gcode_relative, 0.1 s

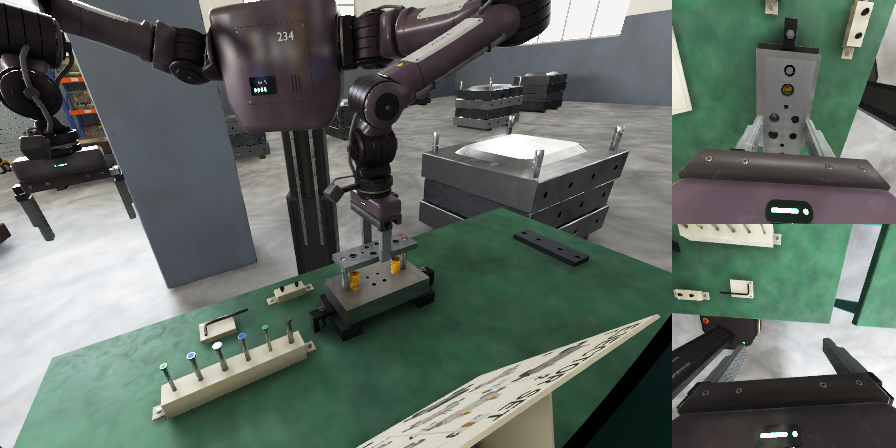R 465 -280 272, 0 0 -100, 64 -77 0, 110. L 366 215 148, 0 0 -100, -86 -51 0, 56. Base. Camera 906 206 481, -89 -11 -45, -9 99 -7

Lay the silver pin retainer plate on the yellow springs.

T2 G91 G1 X0.2 Y-0.3 Z-5.1 A0.0 B0.0 C0.0 S45.9
